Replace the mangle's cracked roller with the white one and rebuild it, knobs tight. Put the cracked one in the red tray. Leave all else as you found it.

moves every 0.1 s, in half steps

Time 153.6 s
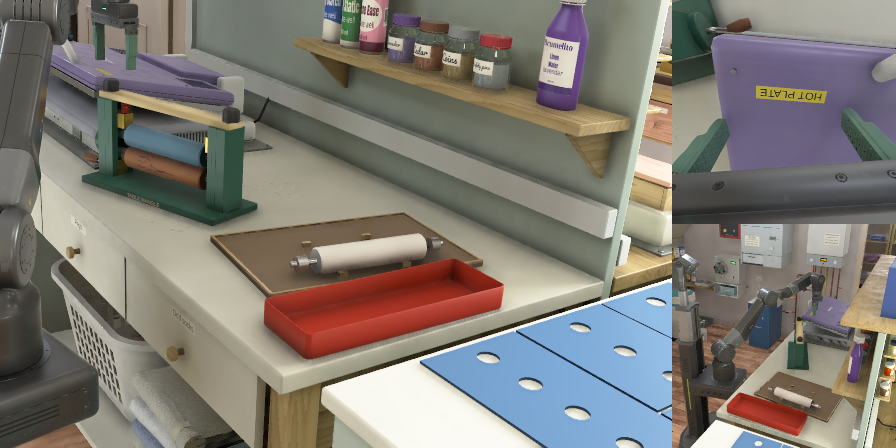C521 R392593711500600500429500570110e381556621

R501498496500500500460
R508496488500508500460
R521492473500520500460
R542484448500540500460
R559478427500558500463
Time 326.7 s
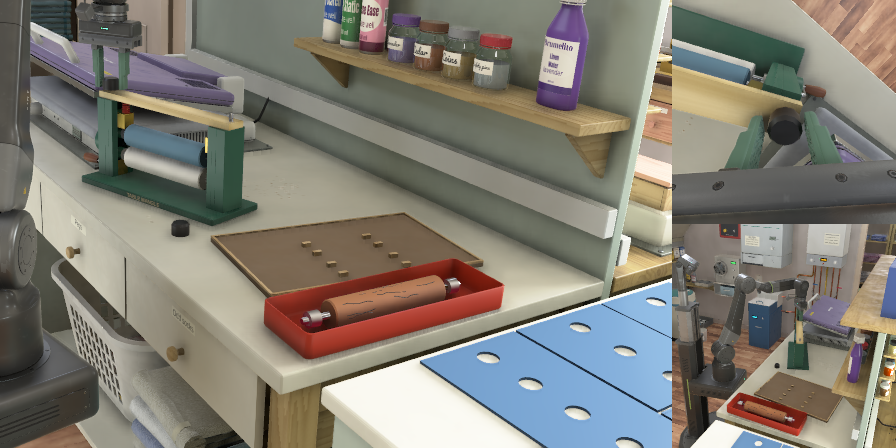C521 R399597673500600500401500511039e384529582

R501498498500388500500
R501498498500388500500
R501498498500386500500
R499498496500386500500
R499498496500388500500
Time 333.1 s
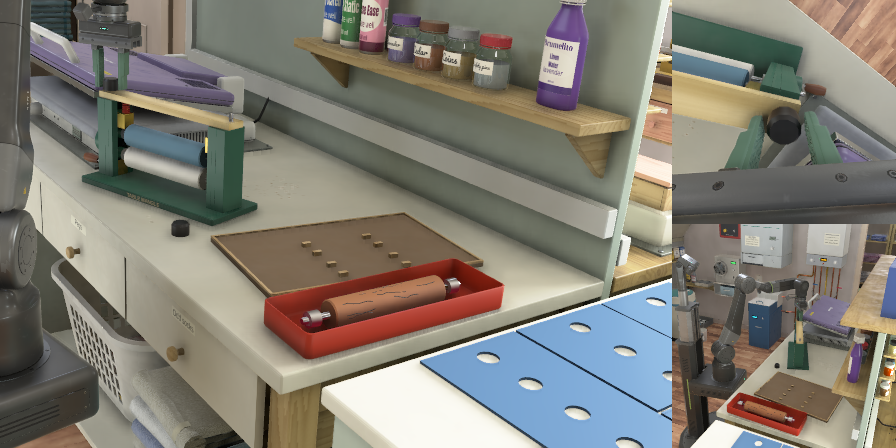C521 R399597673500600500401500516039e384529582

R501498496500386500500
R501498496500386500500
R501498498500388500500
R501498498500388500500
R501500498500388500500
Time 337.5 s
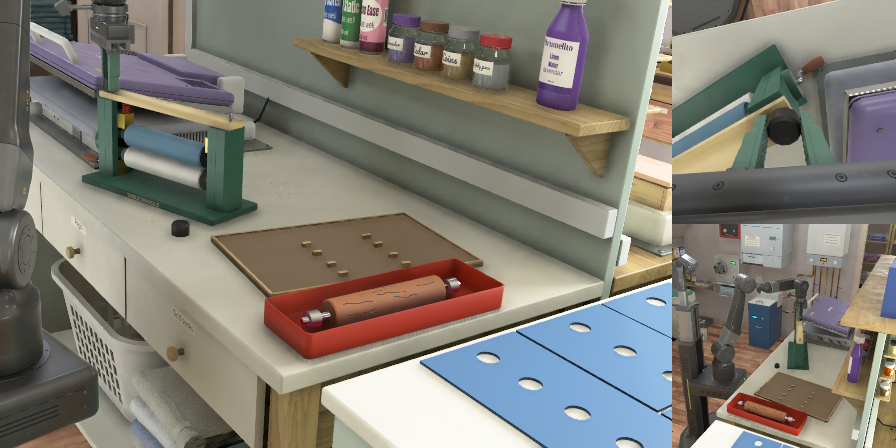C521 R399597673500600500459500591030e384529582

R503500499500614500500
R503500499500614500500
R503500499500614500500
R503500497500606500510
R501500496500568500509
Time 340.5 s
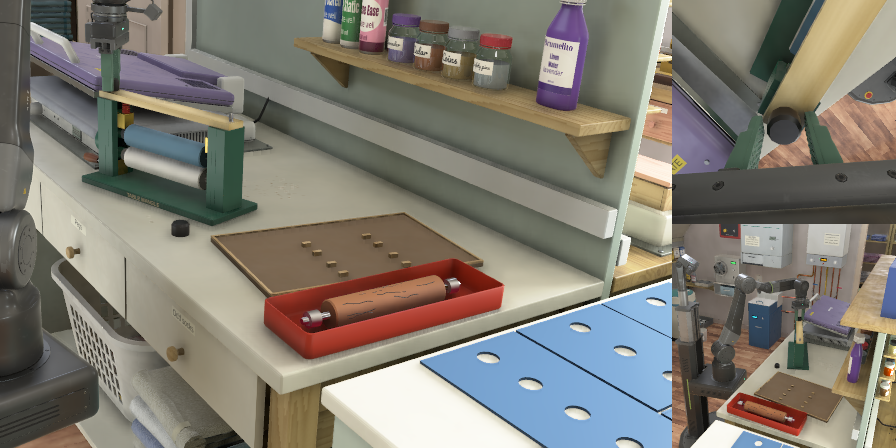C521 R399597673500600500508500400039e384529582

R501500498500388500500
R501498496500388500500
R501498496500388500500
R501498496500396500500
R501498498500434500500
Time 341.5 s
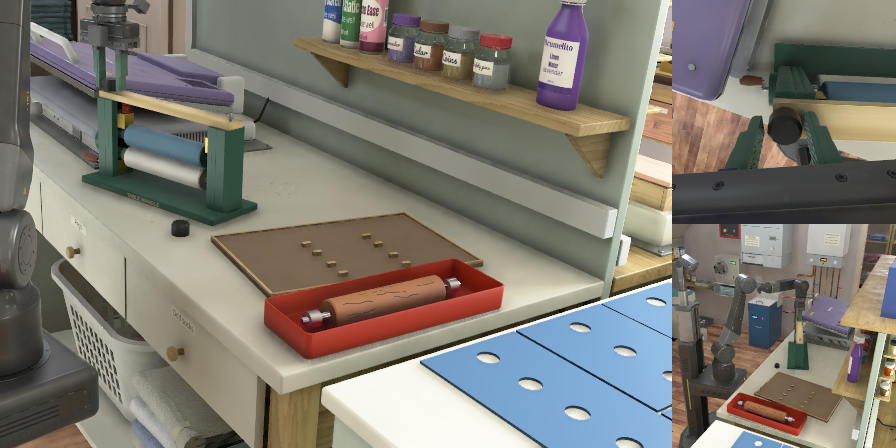C521 R399597673500600500589499455037e384530582

hold
R501498498
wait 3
R501498498502546501500
R501498498502594501500
R501498498502612501500
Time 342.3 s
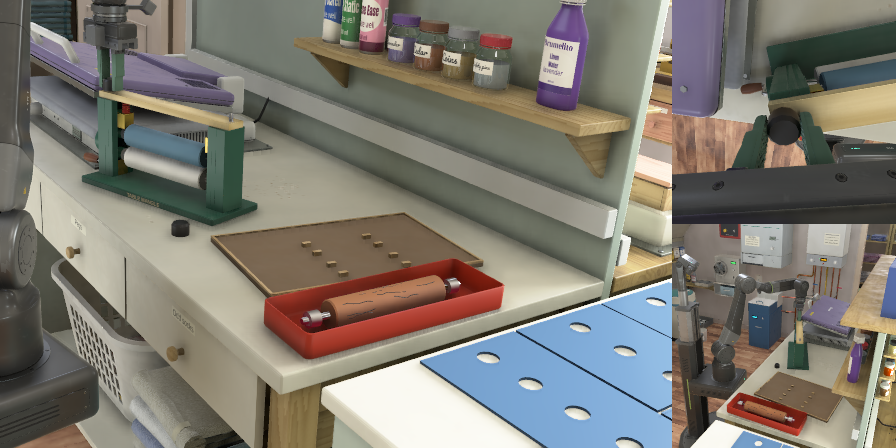C521 R399597673500600500570499428030e384530582

R501498498502612501500
R501498498502614501500
R501498498502614501500
R501498498502614501500
R501498498502614501500
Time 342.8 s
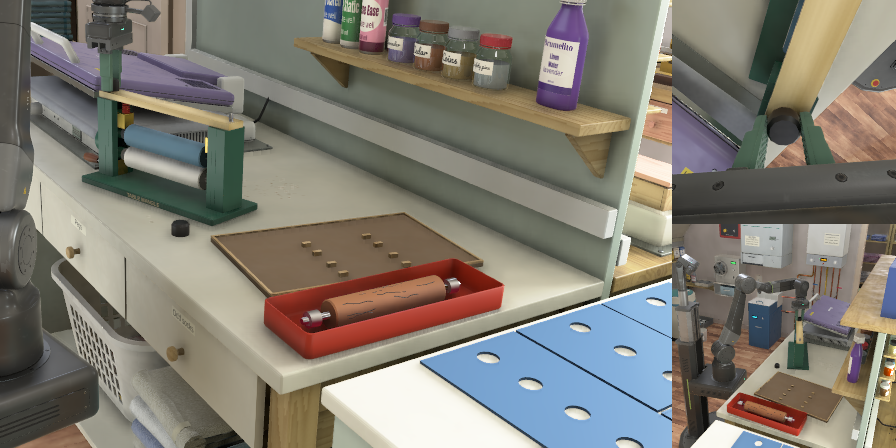C521 R399597673500600499474499404030e384530582

R501498498503614499500
R501498498503614499500
R501498498503614499500
R501498498501614498500
R501498498501614498500
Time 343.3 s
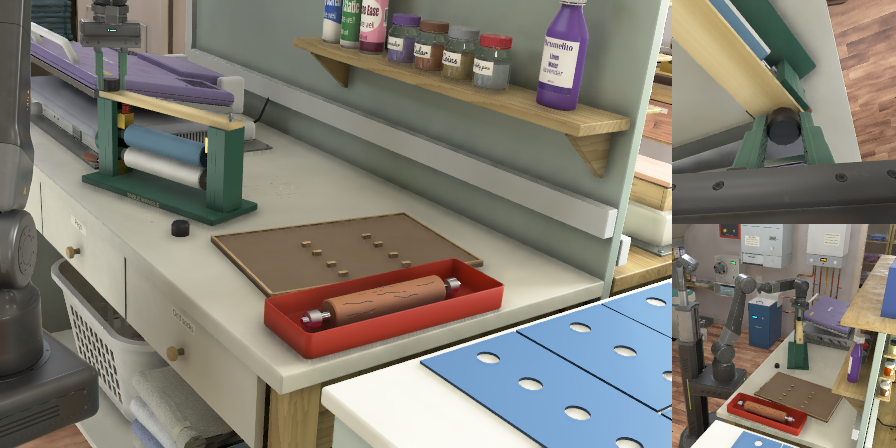C521 R399597673500600500403500475030e384530582

R501498498501614498500
R501498498501614498500
R501498498501614498500
R501498498501614498500
R501498498501610498500
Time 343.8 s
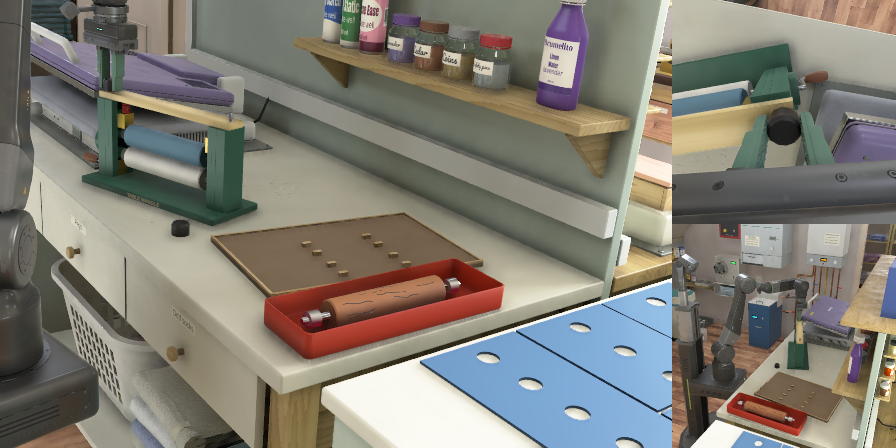C521 R399598673499600500430500571030e384529582

R501498498501594498500
R501498498500576500500
R501498498500558500500
R501498498500544500500
R501498498500532500500
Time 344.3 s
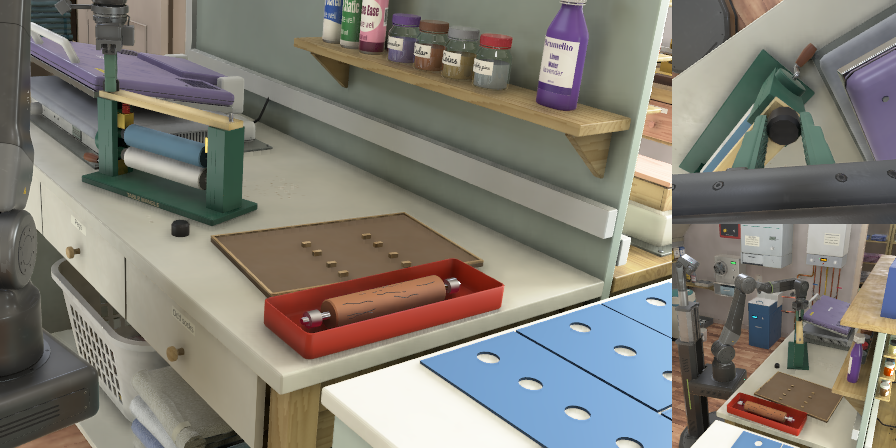C521 R399598673500600500486500599030e384529582

R501498498500524500500
hold
hold
hold
R501498498500504500518
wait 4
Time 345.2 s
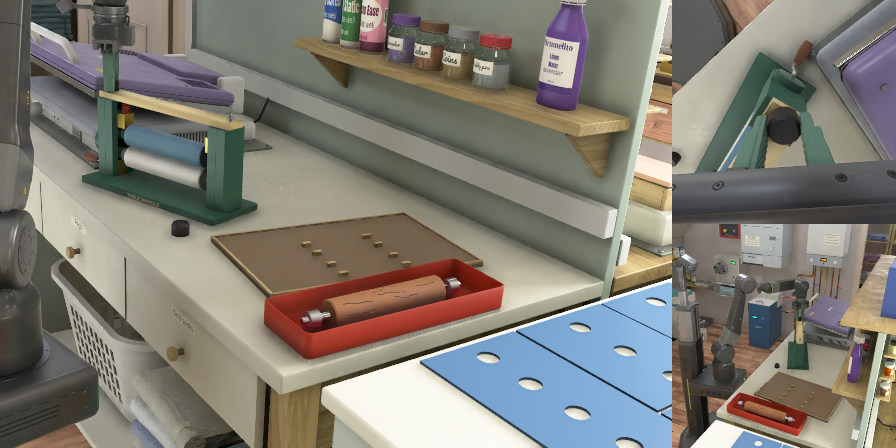C521 R399598673500600500495500600030e384529582

hold
hold
hold
hold
hold
R499478496
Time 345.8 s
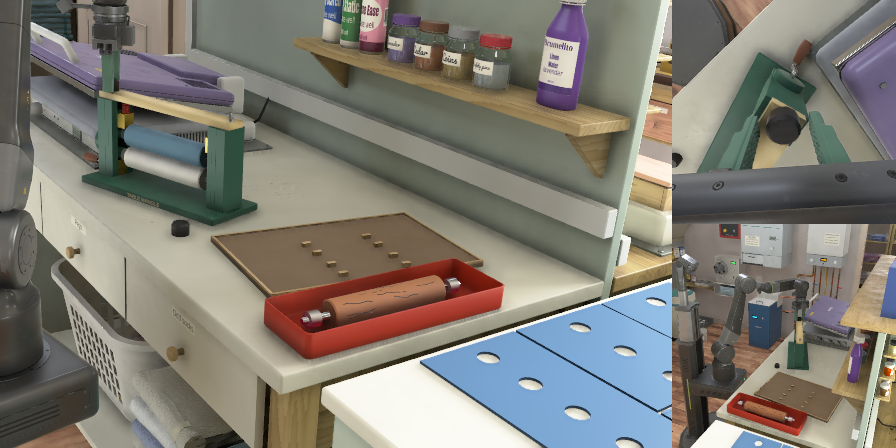C521 R399597673500600500496500600048e384530582

R502456492
R514440475500492500500
R532440454500482500500
R550464424502472501500
R562496405500464500500
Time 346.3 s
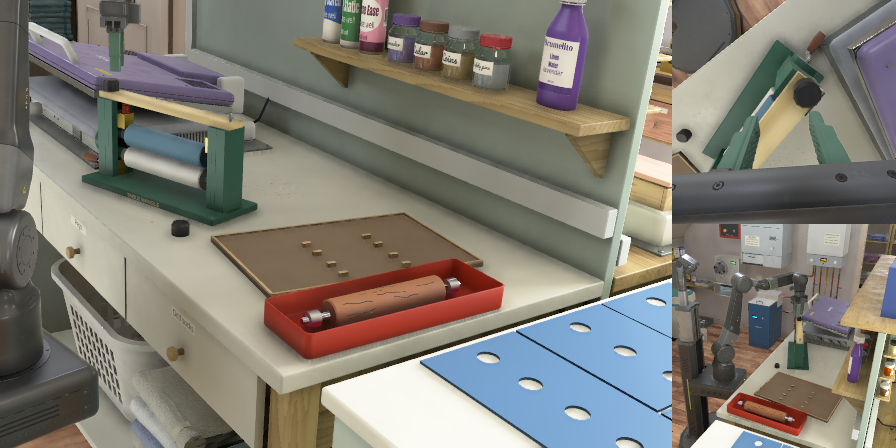C521 R405586664500600500485500599048e386526573

R567516398500460500500
R566526399500460500500
R565536401498462499500
R562546405498464499500
R560558410500466500500
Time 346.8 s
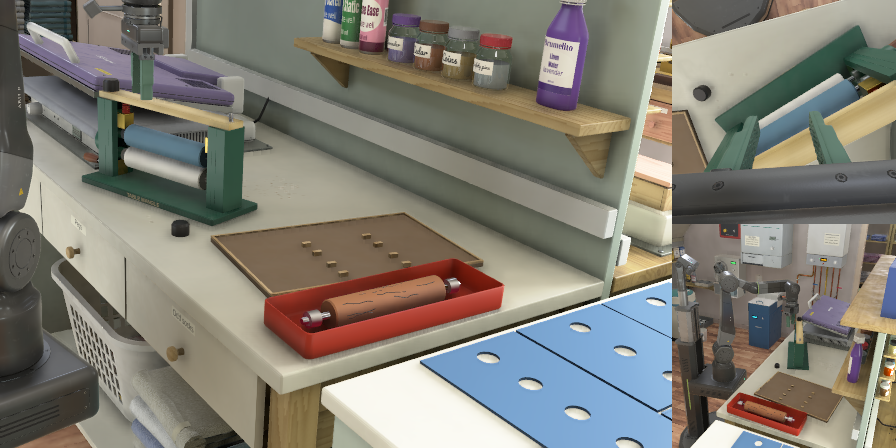C521 R423594638500600500451500587048e387523553

R557564413501466498500
R557568413499466497500
R557568415498468499500
R557568415498468499500
R554570417501468498500
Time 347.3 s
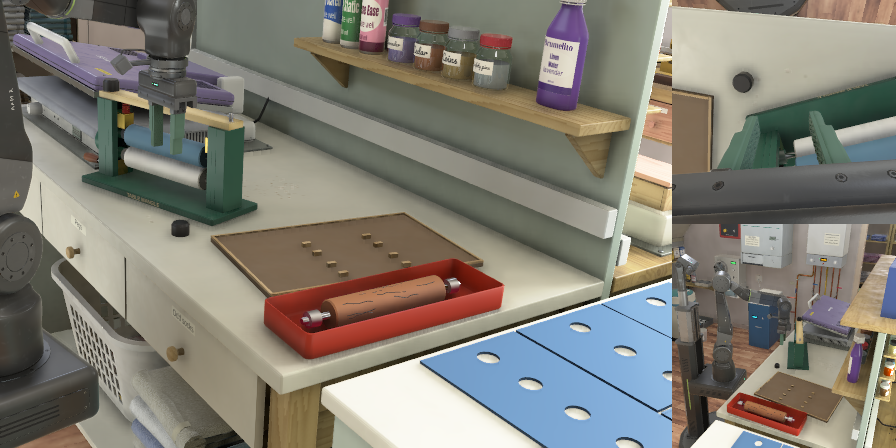C521 R438612615499600500427499568048e386522546

R546578431501474498500
R536584448498480499500
R522572471498488499500
R508552488
R501526498
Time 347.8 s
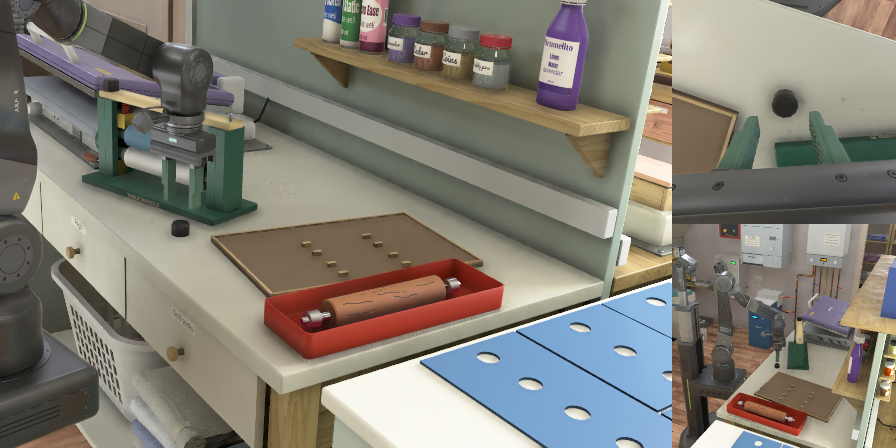C521 R446631603499600500417499556048e390522550

hold
hold
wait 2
R500500500
R499502502
hold
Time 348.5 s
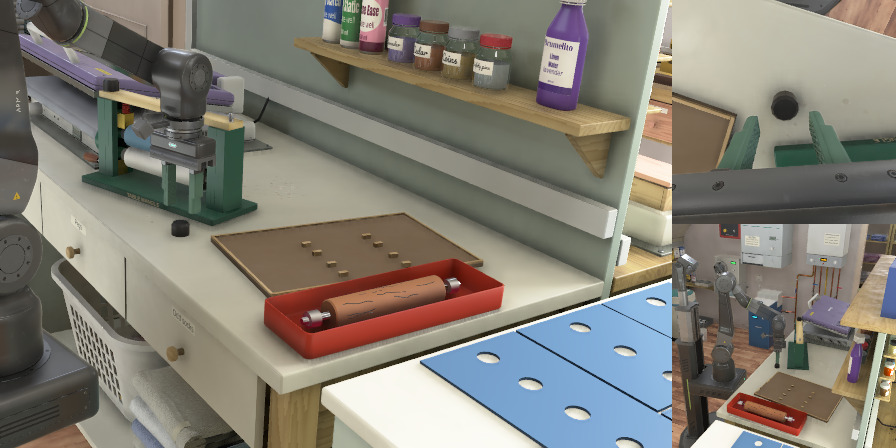C521 R446632604500600500417500556048e390523551

hold
hold
R498518499
R498538499
R500548500
R500544500
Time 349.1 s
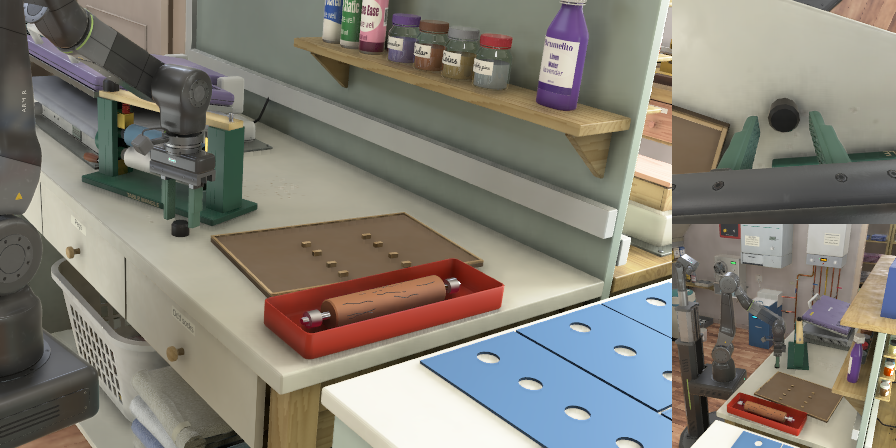C521 R446640604500600500417500556048e393523554

R500530500
R500514500
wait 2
R498500499500500500460
R498500499500500500460
R500500500500500500460
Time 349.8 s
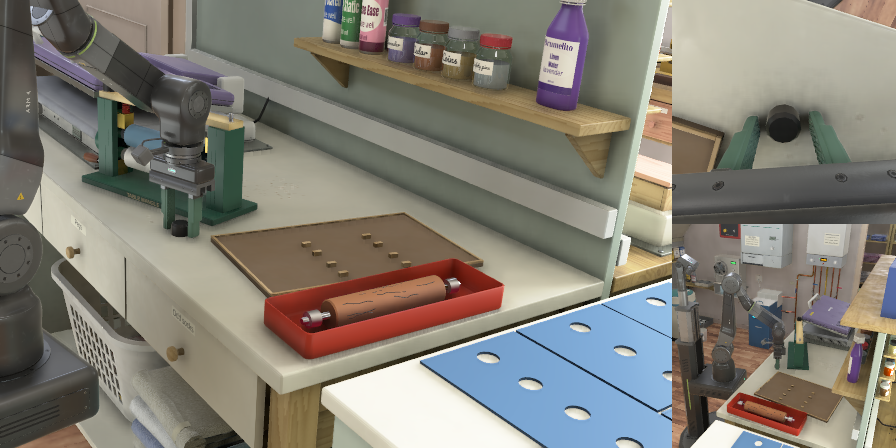C521 R446643604500600500417500556048e395524557

hold
R501500498500500500469
hold
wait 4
R498478499
R500454500500496500500
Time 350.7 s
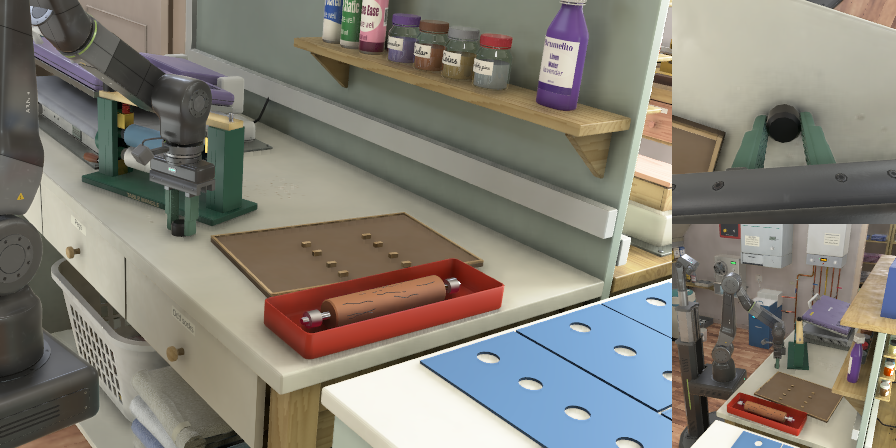C521 R446642604500600500417500556031e394523556

R503422505500480500500
R507402511500458500500
R512402516500432500500
R516414522500410500500
R519424527500400500500
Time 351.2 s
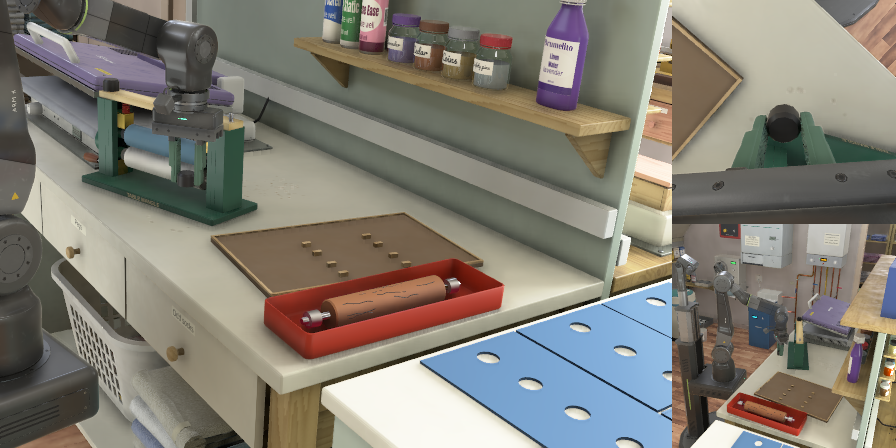C521 R448619607500600500401500512031e388522548

R519430527500398500500
R517432526500398500500
R517432525500398500500
R517432525500398500500
R517434526500398500500
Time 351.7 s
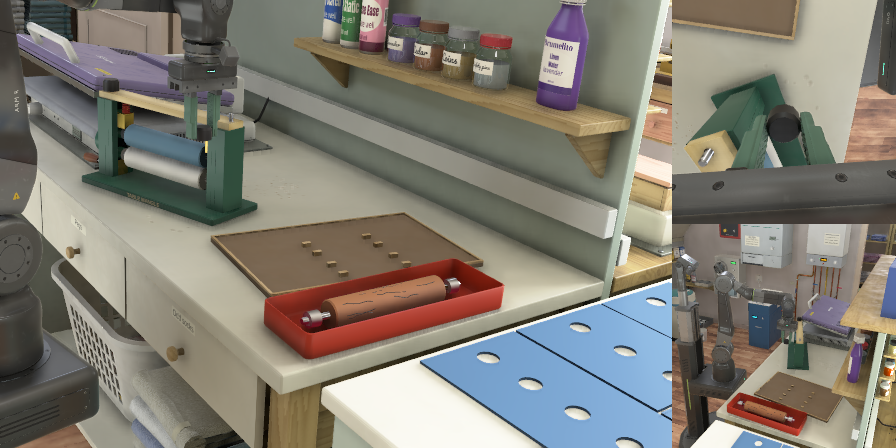C521 R453600614500600500432500427031e390522550

R518436529500398500500
R520442530500398500500
R524456535500398500500
R527470540500398500500
R530486543500402500500
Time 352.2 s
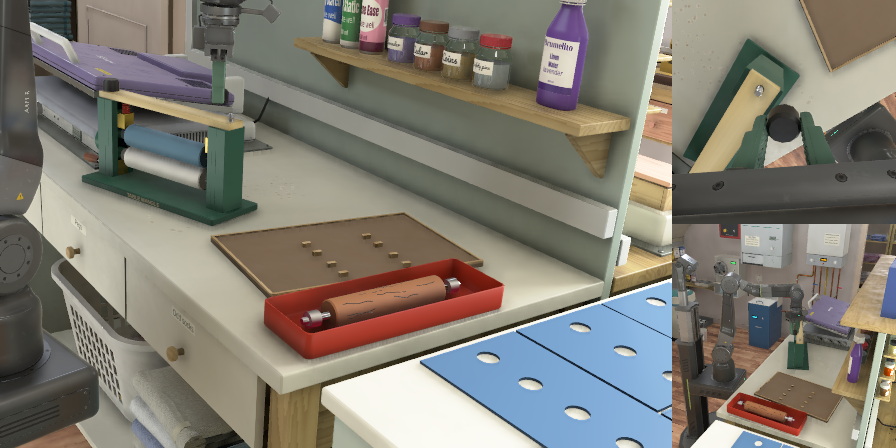C521 R459587623500600499519499402031e395524557

R527498540502412501500
R517520525502442501500
R508536509501474498500
R500530500
R498516499
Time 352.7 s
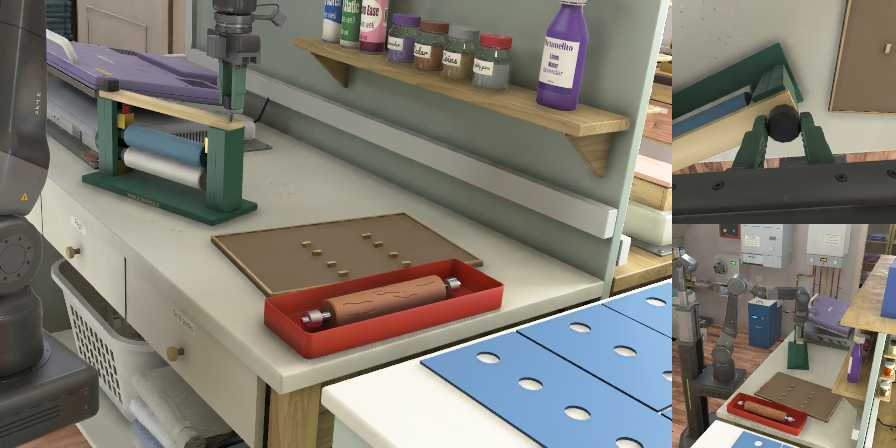C521 R463592629500600500559500420031e399525563

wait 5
R499498497
hold
hold
R499498497
hold
hold
R499500497
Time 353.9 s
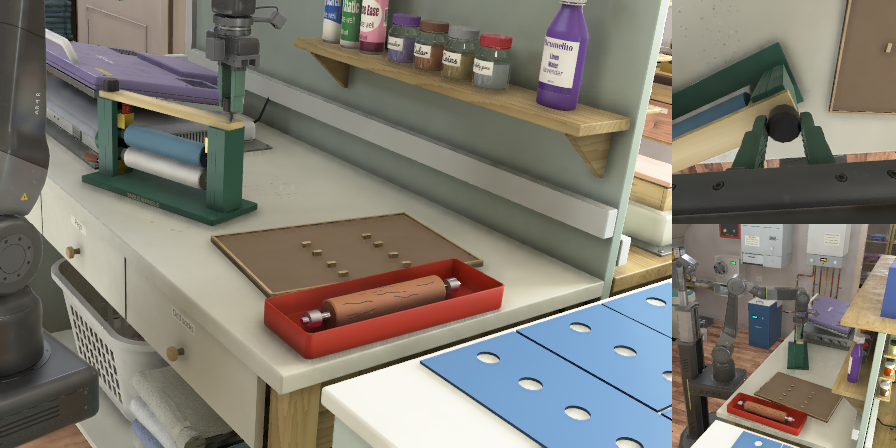C521 R463593629500600500559500419031e399525563

R499502497
R499506497
R499508497
R499510497
R499510497
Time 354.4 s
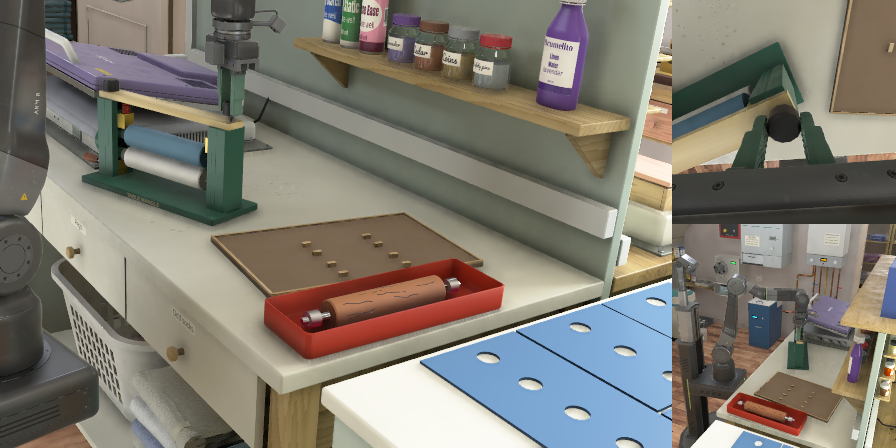C521 R463595629500600500559500419031e399525563

R499512497
R500510500
R500506500
hold
hold
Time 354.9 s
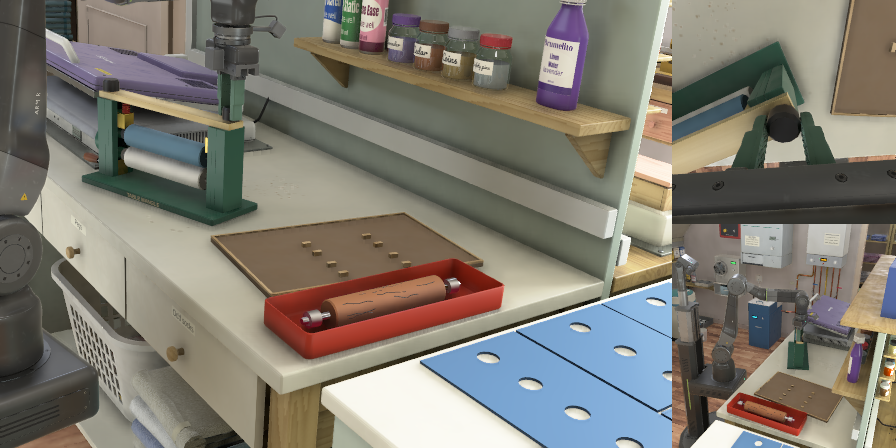C521 R463596629500600500559500419031e399525563

R500500500502546501500
R500500500502592501500
R499500502500612500500
R499500502500614500500
R499500502500614500500
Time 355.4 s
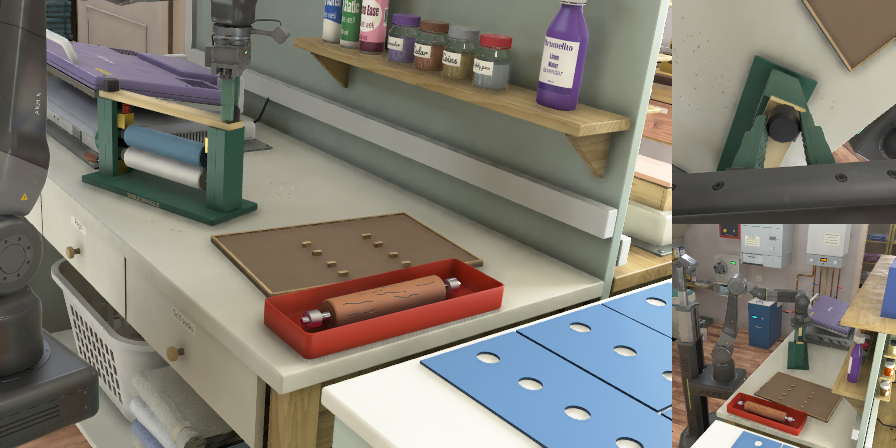C521 R463596629500600500479500402031e399525564

R502500501500614500500
R502500501500614500500
R502500501500614500500
R502500501501614498500
R502500501500614500500
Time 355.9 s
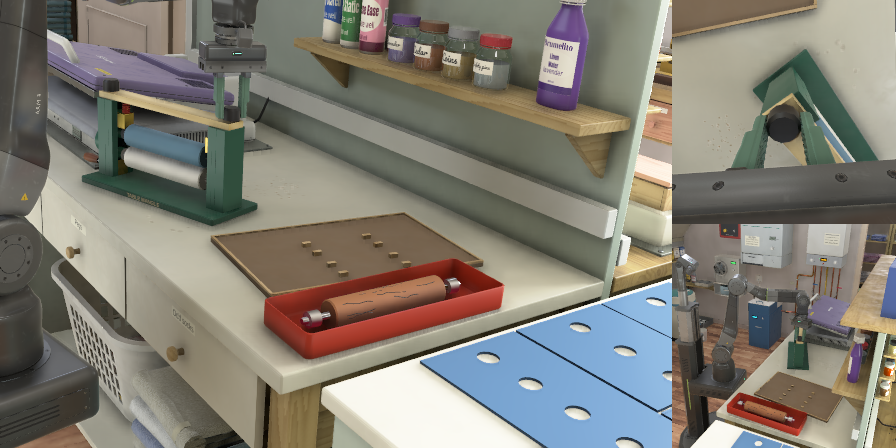C521 R463596630500600500405500469031e399525564

R503500499500614500500
R503500499501614498500
R503500499500614500500
R503500499500614500500
R503502499500612500500
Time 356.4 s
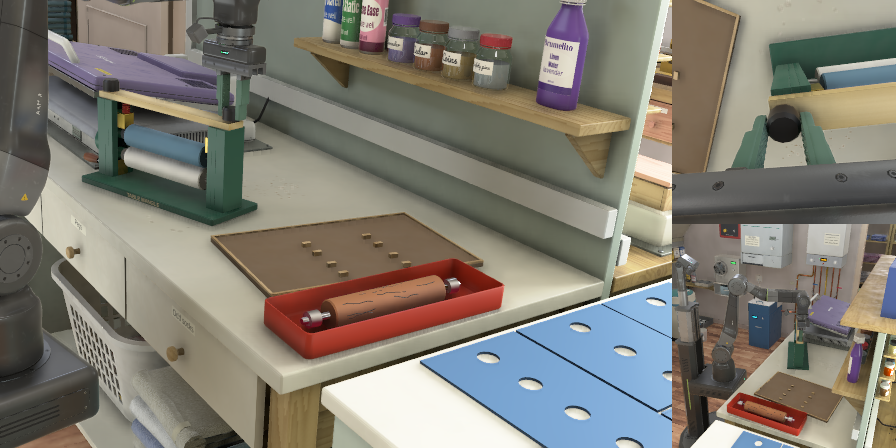C521 R464597629500600500426500567031e400525564

R501502496500612500500
R501502496500614500500
R501502496500614500500
R501502496500614500500
R499502496500614500500
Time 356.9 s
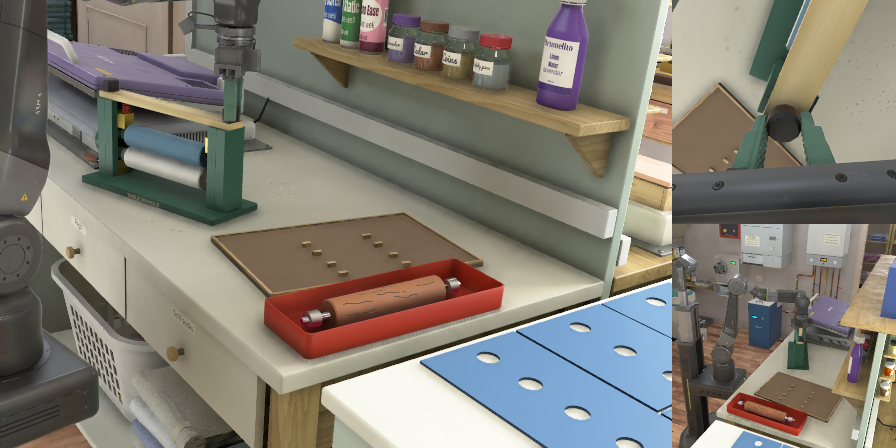C521 R464597629500600500520500598031e400525564

R499502497500614500500
R499502497500614500500
R499502497500614500500
R499502497500606500510
R499502497500568500508
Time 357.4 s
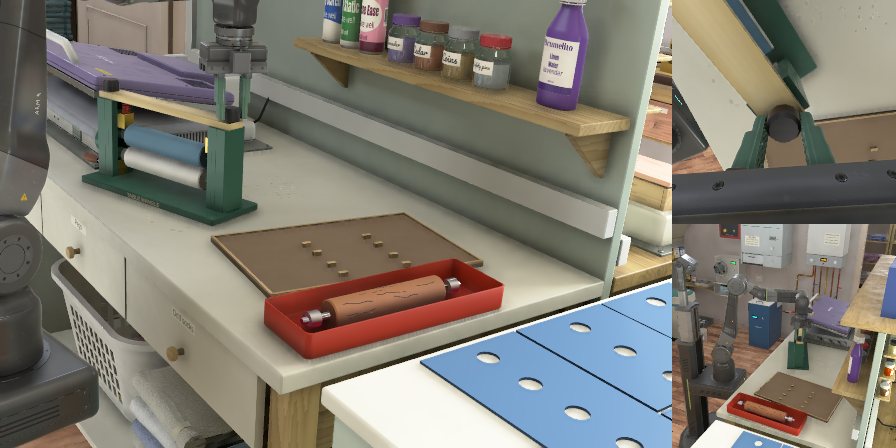C521 R464597628500600500593500537031e399525564

R501502498500526500500
hold
R498498499500492500500
R498498499500454500500
R498498499500412500500
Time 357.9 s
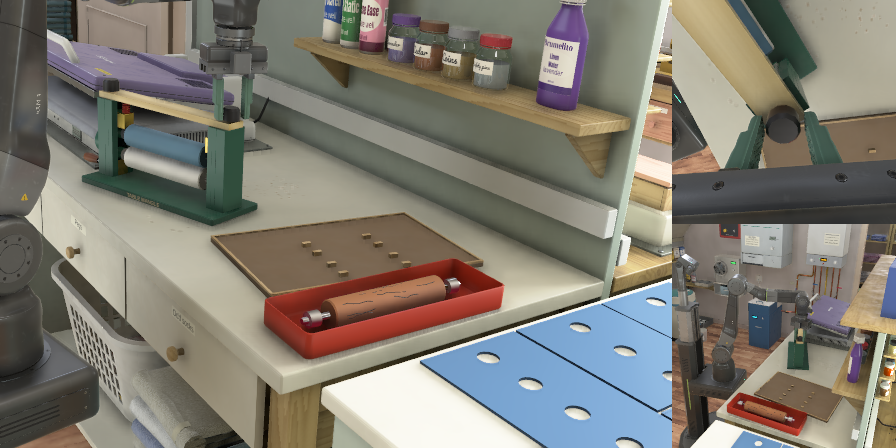C521 R464597629500600500585500552039e399525564

R499498497500390500500
R499498497500388500500
R499500497500388500500
R498500499500388500500
R498498499500386500500
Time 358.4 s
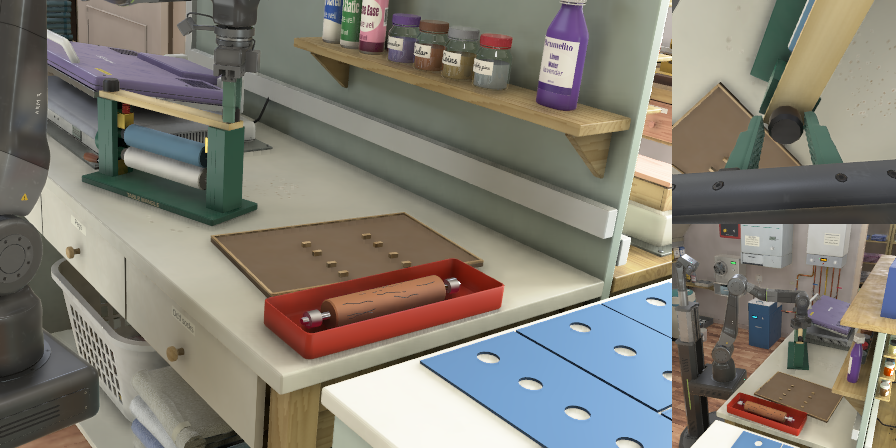C521 R464597629500600500499500600039e399525564

R498498499500386500500
R500498500500388500500
R500498500500388500500
R498500499500388500500
R499500497500388500500
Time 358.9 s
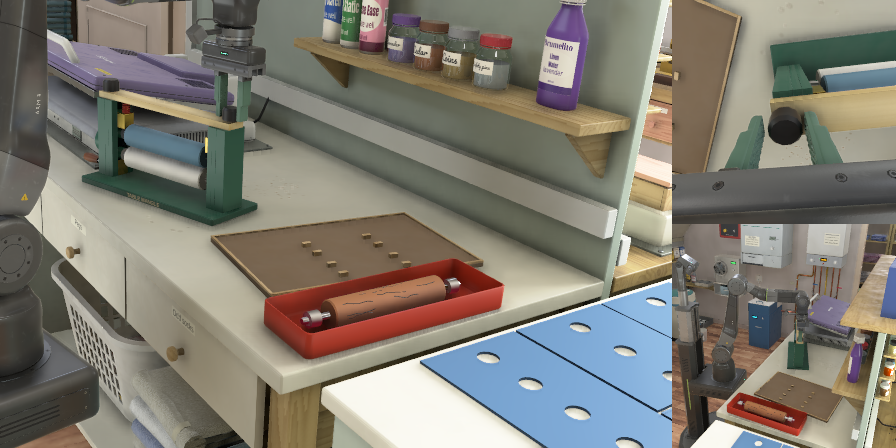C521 R464597629500600500413500550039e399525564

R499498497500388500500
R500498500500386500500
R498498499500386500500
R498500499500388500500
R498498499500388500500
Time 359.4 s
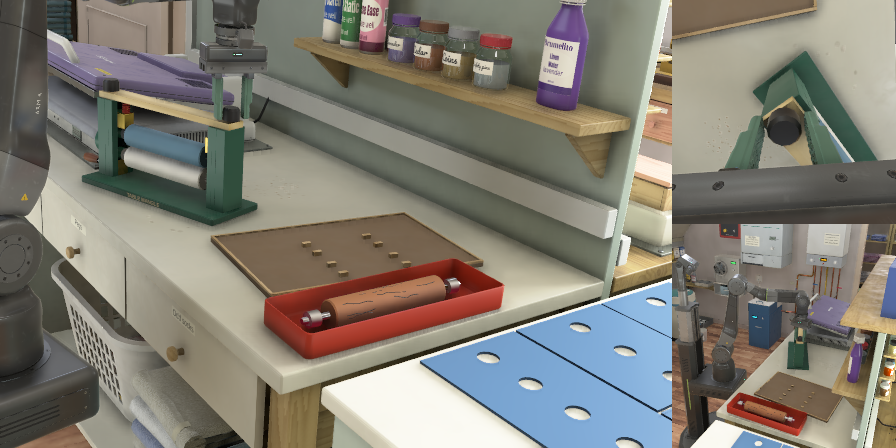C521 R464597629500600500413500451039e399525564

R500498500500388500500
R501498498500388500500
R499500497500388500500
R498500499502386501500
R498498499502386501500
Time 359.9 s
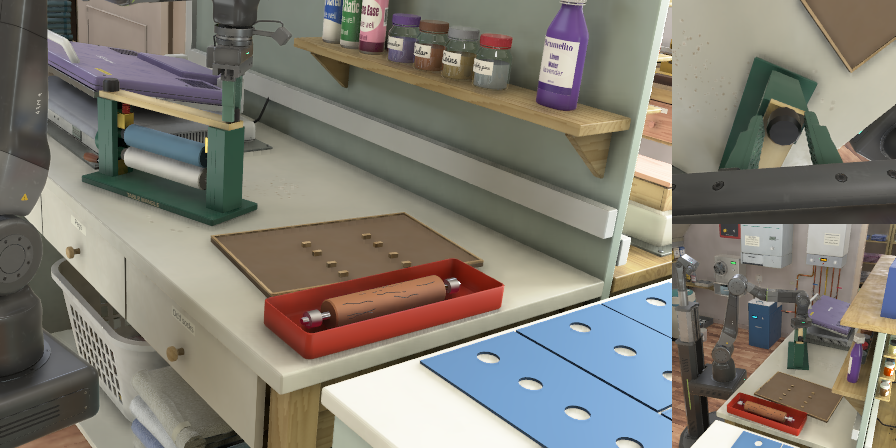C521 R464597629499600500499500400039e399525564

R500498500501388498500
R498498499501396498461
R498498499500434500500
R499498497500474500500
hold
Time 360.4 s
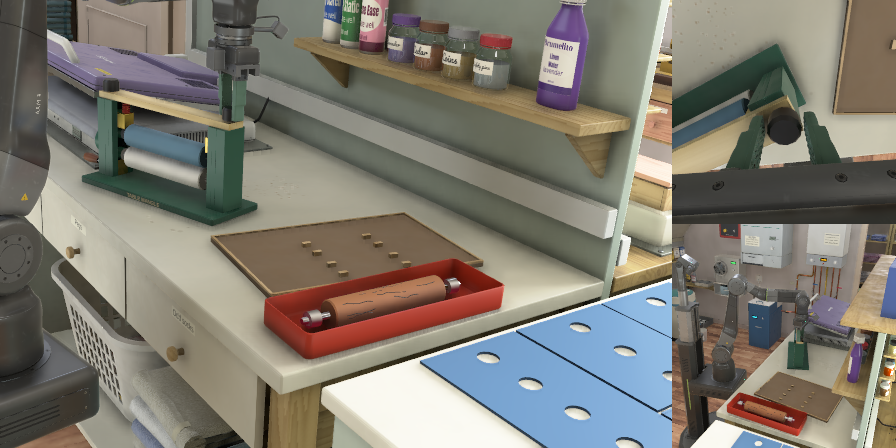C521 R464597629500600500556500417031e399525564

hold
hold
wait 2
R499500497500548500500
R499500497500594500500
R499500497500612500500
